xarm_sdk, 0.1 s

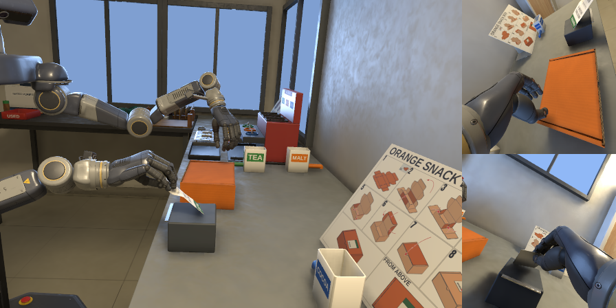R 564 -209 930, 76 28 -59, 61 3 80, 0, tips 15 41 124, 21 50 125, 4 54 124, -13 55 121, -28 50 109. L 674 179 935, 1 -2 -100, -58 82 -2, 32, tips 15 -23 125, 21 -70 125, 4 -70 125, -12 -71 122, -28 -73 109. Base. Camera 698 -956 1204, 1 97 -25, 100 1 6
right.set_servo_cartesian([563.8, -209.2, 930.1, 126.5, -8.3, 104.1])
right.set_gripper_position(0)
right.move_thumb(14.9, 40.7, 123.9)
right.move_index(21.2, 50.3, 125.3)
right.move_middle(3.9, 53.9, 124.3)
right.move_ring(-12.5, 55.4, 120.9)
right.move_little(-27.7, 49.9, 109.2)
left.set_servo_cartesian([673.9, 179.1, 934.8, -178.7, 0.0, -144.6])
left.set_gripper_position(280)
left.move_thumb(15.0, -23.4, 124.6)
left.move_index(20.9, -69.8, 125.1)
left.move_middle(3.8, -70.1, 125.2)
left.move_ring(-12.3, -70.7, 122.0)
left.move_little(-27.7, -72.7, 109.4)
base.move(0.0, 0.0, 0.0)

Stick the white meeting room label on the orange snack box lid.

right.set_servo_cartesian([570.3, -186.3, 954.6, 125.6, -8.9, 103.2])
right.move_thumb(15.9, 45.8, 122.8)
right.move_index(20.8, 44.4, 123.3)
right.move_middle(4.0, 52.3, 123.6)
right.move_ring(-12.5, 54.9, 120.6)
right.move_little(-27.6, 49.2, 109.2)
left.set_servo_cartesian([674.2, 179.3, 934.1, -178.7, 0.0, -144.5])
left.set_gripper_position(279)
left.move_thumb(15.1, -23.4, 124.7)
left.move_index(20.8, -69.7, 125.1)
left.move_ring(-12.3, -70.1, 122.0)
left.move_little(-27.5, -72.9, 109.4)
base.move(-0.1, 0.1, 0.0)
